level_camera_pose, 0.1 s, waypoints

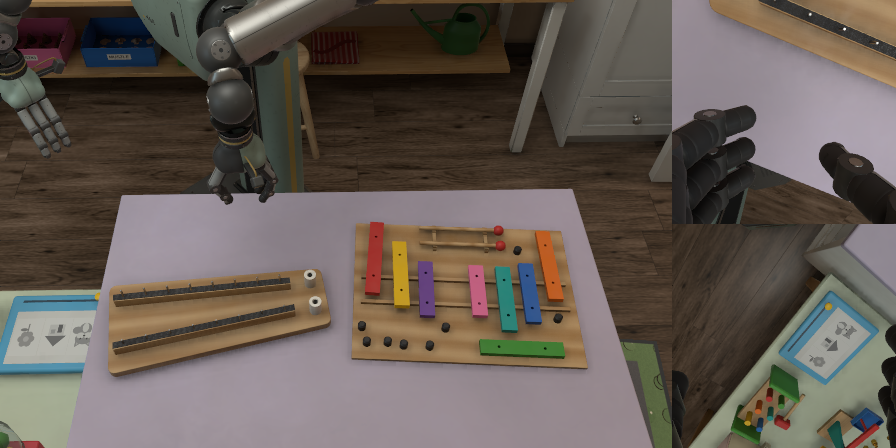R -609 1006 1045, 0 100 0, 68 0 -73, 126, tips 0 -75 145, 23 74 147, 0 74 147, -23 74 147. L -167 996 863, 0 100 3, -92 1 -39, 43, tips 0 33 145, 23 -27 147, 0 -27 147, -23 -27 147. Base. Camera 1210, 0 79 62, 100 -1 0
R348751511500600500568500427126t500500500i500500500m500500500r500500500 L458749466500600503408501461043t500500500i500500500m500500500r500500500 B500500500

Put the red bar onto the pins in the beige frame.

R347751511500600500568500427126 L462750466500600503416502446036t500498500i500500499m500500499r500500499
